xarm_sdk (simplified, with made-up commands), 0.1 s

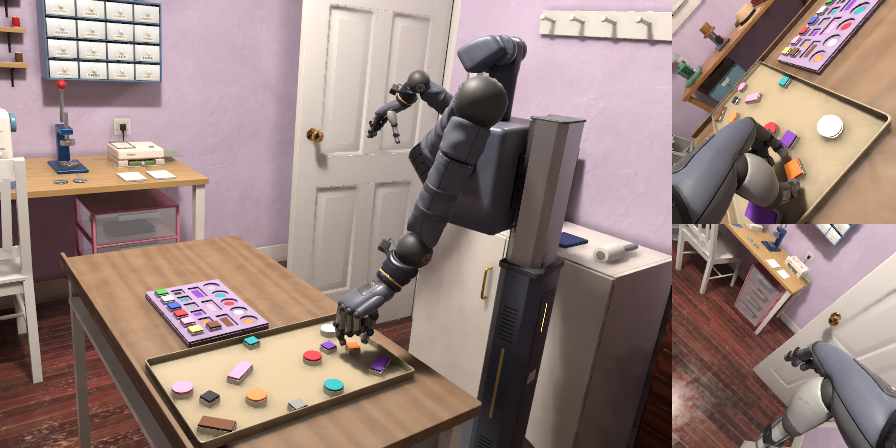R 540 -185 313, 0 0 -100, 100 0 0, 96, tips 15 -12 123, 21 106 124, 4 106 125, -13 107 122, -28 104 102. L 9 547 35, 0 0 -100, -48 -88 0, 18, tips 15 -23 124, 15 -70 125, 7 -43 74, -10 -40 66, -21 -39 59. Camera -648 1389 616, 63 -72 -30, -74 -67 8
right.set_servo_cartesian([540.1, -184.8, 313.1, 180.0, 0.0, 90.0])
right.set_gripper_position(850)
right.move_thumb(14.9, -12.0, 123.1)
right.move_index(21.1, 105.6, 124.2)
right.move_middle(3.9, 106.3, 125.3)
right.move_ring(-12.6, 106.7, 121.6)
right.move_little(-28.2, 104.3, 102.2)
left.set_servo_cartesian([8.8, 547.0, 34.7, -179.8, 0.1, -28.7])
left.set_gripper_position(162)
left.move_thumb(14.6, -23.5, 124.1)
left.move_index(15.0, -70.0, 125.4)
left.move_middle(6.5, -43.4, 74.4)
left.move_ring(-9.9, -40.3, 66.2)
left.move_little(-21.0, -39.3, 59.3)

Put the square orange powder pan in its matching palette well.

right.set_servo_cartesian([540.5, -184.0, 312.9, 180.0, 0.0, 89.9])
left.set_servo_cartesian([9.1, 547.1, 25.0, -179.9, 0.1, -29.0])
left.set_gripper_position(175)
left.move_thumb(14.6, -22.2, 124.1)
left.move_index(14.4, -71.0, 125.4)
left.move_middle(6.5, -43.3, 73.8)
left.move_ring(-10.0, -40.3, 65.8)
left.move_little(-21.6, -39.3, 59.2)
